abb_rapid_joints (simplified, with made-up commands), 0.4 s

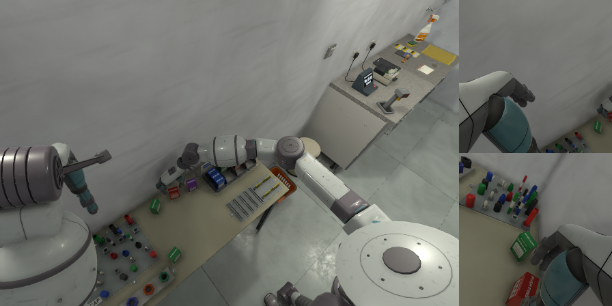R joints 106 12 -101 62 112 -43 -35, 845 151 102, 1 2 -100, 28 96 2, 60, tips 22 18 154, 34 98 155, 9 98 155. L joints 118 52 -38 88 69 -115 23, 681 423 686, 0 0 -100, -100 0 0, 119, tips 21 14 152, 30 -130 154, 6 -130 154. Torso joints 492. Base. Camera 280 344 1197, 41 -42 -81, -63 -77 8
T_ROB_R: MoveAbsJ [106.2,12.1,-101.0,61.9,112.4,-43.2,-34.9], v10, fine, tool0;
T_ROB_R: g_MoveTo 59.7;
T_ROB_R: Set_thumb [21.7,18.0,153.6];
T_ROB_R: Set_index [33.9,98.1,154.8];
T_ROB_R: Set_middle [9.0,98.1,154.5];
T_ROB_L: MoveAbsJ [118.2,51.8,-38.1,88.2,69.1,-115.0,23.4], v10, fine, tool0;
T_ROB_L: g_MoveTo 119.0;
T_ROB_L: Set_thumb [21.5,13.7,151.9];
T_ROB_L: Set_index [29.9,-129.7,153.6];
T_ROB_L: Set_middle [5.8,-130.2,154.5];
Set_torso [491.9];
Set_base [0.0,0.0,0.0];

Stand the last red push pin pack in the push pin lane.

T_ROB_R: MoveAbsJ [104.3,11.6,-101.4,60.8,111.8,-41.2,-35.9], v80, fine, tool0;
T_ROB_R: g_MoveTo 61.4;
T_ROB_R: Set_thumb [21.8,17.0,153.6];
T_ROB_R: Set_index [33.9,99.1,154.8];
T_ROB_R: Set_middle [8.9,98.7,154.5];
Set_base [0.2,0.0,0.0];
